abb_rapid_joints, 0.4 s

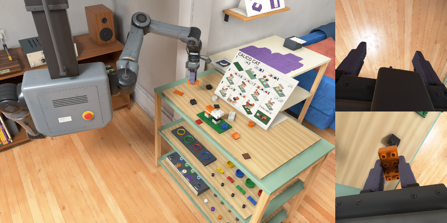R joints 123 20 90 98 67 42 90, 191 -670 924, -23 5 -97, -78 58 22, 30. L joints 19 -3 -8 82 0 -101 8, 534 175 602, 0 0 -100, 0 -100 0, 94. Torso joints 241. Base. Camera -1026 -94 1755, 74 -26 -62, -31 -95 2
T_ROB_R: MoveAbsJ [123.4,19.5,90.4,98.3,66.5,42.0,90.2], vmax, fine, tool0;
T_ROB_R: g_MoveTo 30.3;
T_ROB_L: MoveAbsJ [18.6,-2.6,-7.7,82.1,0.3,-100.9,7.8], vmax, fine, tool0;
T_ROB_L: g_MoveTo 94.0;
Set_torso [241.2];
Set_base [0.0,0.0,0.0];

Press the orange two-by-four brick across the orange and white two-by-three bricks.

T_ROB_R: MoveAbsJ [131.5,29.4,79.1,102.7,65.7,38.4,90.0], vmax, fine, tool0;
T_ROB_R: g_MoveTo 19.3;
T_ROB_L: MoveAbsJ [18.7,-2.6,-7.8,82.1,0.3,-100.9,7.9], vmax, fine, tool0;
Set_base [-0.1,0.0,0.0];
